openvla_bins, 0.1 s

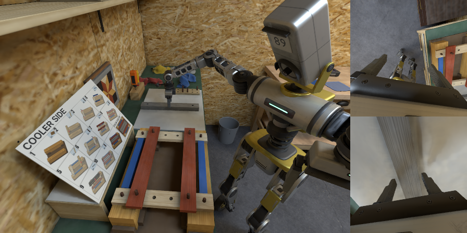R -39 -98 1265, 2 80 60, 7 -60 80, 67. L 293 166 352, 2 80 60, -86 -30 42, 110. Base. Camera 737, -1 -80 -60

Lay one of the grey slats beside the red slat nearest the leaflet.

128 128 128 128 128 128 156 128 128 128 128 128 128 255 128 128 128
